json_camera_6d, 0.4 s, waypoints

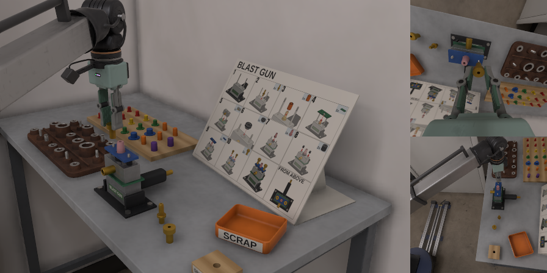R -210 -36 987, -1 93 37, -78 -24 58, 25. Camera 522, 1 -93 -37
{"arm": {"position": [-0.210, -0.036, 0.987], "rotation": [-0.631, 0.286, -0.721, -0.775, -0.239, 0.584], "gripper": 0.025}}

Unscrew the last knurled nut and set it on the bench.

{"arm": {"position": [-0.168, -0.038, 0.950], "rotation": [-0.967, 0.089, -0.238, -0.254, -0.361, 0.897], "gripper": 0.000}}
